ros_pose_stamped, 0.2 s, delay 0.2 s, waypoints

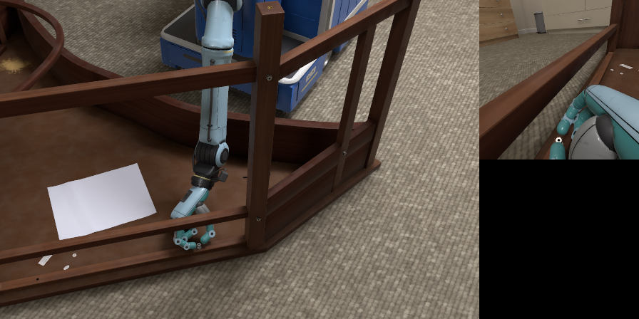R 975 315 48, 33 55 -77, 86 -51 1, 6, tips 20 38 128, 21 71 130, 8 53 77, -12 50 68, -26 49 61. Camera 1666 823 1287, -60 -34 -72, -51 86 2
pose: {position: {x: 0.9746, y: 0.3154, z: 0.0482}, orientation: {x: -0.817, y: -0.468, z: -0.294, w: 0.165}}
gripper: {position: 0.0060}
thumb: {thumb_x: 0.0199, thumb_y: 0.0380, thumb_z: 0.1284}
index: {index_x: 0.0213, index_y: 0.0707, index_z: 0.1300}
middle: {middle_x: 0.0080, middle_y: 0.0529, middle_z: 0.0773}
ring: {ring_x: -0.0118, ring_y: 0.0504, ring_z: 0.0681}
little: {little_x: -0.0263, little_y: 0.0492, little_z: 0.0613}

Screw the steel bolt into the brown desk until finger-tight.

pose: {position: {x: 0.9729, y: 0.3142, z: 0.0482}, orientation: {x: -0.703, y: -0.625, z: -0.254, w: 0.226}}
gripper: {position: 0.0040}
thumb: {thumb_x: 0.0209, thumb_y: 0.0404, thumb_z: 0.1284}
index: {index_x: 0.0212, index_y: 0.0714, index_z: 0.1300}
middle: {middle_x: 0.0070, middle_y: 0.0522, middle_z: 0.0864}
ring: {ring_x: -0.0118, ring_y: 0.0472, ring_z: 0.0762}
little: {little_x: -0.0249, little_y: 0.0466, little_z: 0.0701}
